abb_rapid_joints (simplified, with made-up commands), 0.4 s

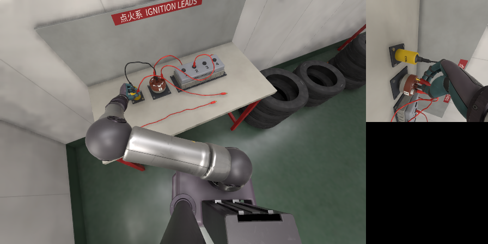R joints -81 66 -34 80 -64 34 63, 523 420 167, 58 -59 -56, 73 69 3, 11, tips 14 33 124, 23 59 125, 6 60 124, -10 42 56, -22 41 51. Torso joints 824. Base. Camera 3 156 837, 43 -1 -90, -2 -100 0
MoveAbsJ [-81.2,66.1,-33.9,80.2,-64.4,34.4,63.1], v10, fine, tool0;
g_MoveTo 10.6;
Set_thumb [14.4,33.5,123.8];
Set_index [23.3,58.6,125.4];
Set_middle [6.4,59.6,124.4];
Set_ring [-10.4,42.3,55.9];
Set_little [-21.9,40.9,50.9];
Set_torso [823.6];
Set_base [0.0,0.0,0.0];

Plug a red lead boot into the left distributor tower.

MoveAbsJ [-83.8,79.1,-45.5,79.2,-76.3,35.1,71.8], v150, fine, tool0;
g_MoveTo 0.0;
Set_thumb [16.7,48.5,118.1];
Set_index [21.8,49.9,122.4];
Set_middle [5.9,52.7,121.4];
Set_ring [-10.6,42.5,55.7];
Set_little [-21.4,41.0,50.9];
Set_base [0.0,0.2,0.0];
